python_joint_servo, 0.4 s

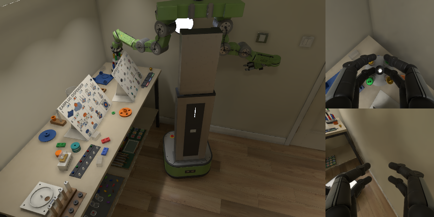R joints 88 7 59 9 102 -142 22, 264 -546 160, 67 51 -54, 60 -80 0, 40, tips 18 -28 147, 18 28 146, -18 28 146, -18 -28 147. L joints 44 20 46 32 36 -77 86, 600 620 213, 54 21 -81, 36 -93 0, 15, tips 18 16 147, 18 -15 146, -18 -16 146, -18 16 147. Torso joints 820. Base. Camera -1421 337 1150, 76 -6 -64, -8 -100 -1
right.servo_j([1.542, 0.130, 1.037, 0.150, 1.785, -2.475, 0.386])
right.gripper.move(0.040)
right.move_thumb(0.018, -0.028, 0.147)
right.move_index(0.018, 0.028, 0.146)
right.move_middle(-0.018, 0.028, 0.146)
right.move_ring(-0.018, -0.028, 0.147)
left.servo_j([0.769, 0.341, 0.805, 0.562, 0.632, -1.338, 1.507])
left.gripper.move(0.015)
left.move_thumb(0.018, 0.016, 0.147)
left.move_index(0.018, -0.015, 0.146)
left.move_middle(-0.018, -0.016, 0.146)
left.move_ring(-0.018, 0.016, 0.147)
torso.move(0.820)
base.move(0.000, 0.000, 0.000)

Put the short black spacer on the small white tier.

right.move_index(0.018, 0.029, 0.146)
right.move_ring(-0.018, -0.028, 0.146)
left.servo_j([0.768, 0.343, 0.779, 0.558, 0.621, -1.301, 1.488])
left.gripper.move(0.031)
left.move_thumb(0.018, 0.025, 0.147)
left.move_index(0.018, -0.024, 0.146)
left.move_middle(-0.018, -0.011, 0.142)
left.move_ring(-0.018, 0.010, 0.142)
